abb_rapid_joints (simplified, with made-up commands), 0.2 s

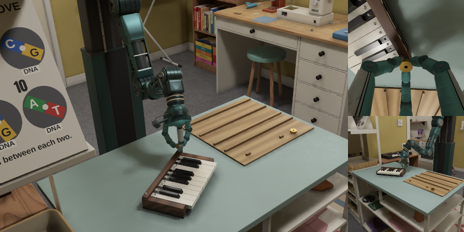R joints 9 17 109 -11 -87 -166, 507 -86 76, 0 0 -100, -90 44 0, 21, tips 0 -18 153, 16 9 153, -16 9 152. Torso joints 638. Base. Camera 1498 -778 836, -73 50 -47, 59 80 -6
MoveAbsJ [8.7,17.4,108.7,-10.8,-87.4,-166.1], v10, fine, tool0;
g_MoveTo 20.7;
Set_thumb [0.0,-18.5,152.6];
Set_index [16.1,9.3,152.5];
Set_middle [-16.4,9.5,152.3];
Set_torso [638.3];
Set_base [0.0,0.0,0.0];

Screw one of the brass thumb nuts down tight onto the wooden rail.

MoveAbsJ [8.7,17.2,108.4,-10.7,-86.8,-166.0], v20, fine, tool0;
g_MoveTo 6.1;
Set_thumb [0.0,-11.0,149.7];
Set_index [6.9,3.8,148.8];
Set_middle [-7.3,4.0,148.6];
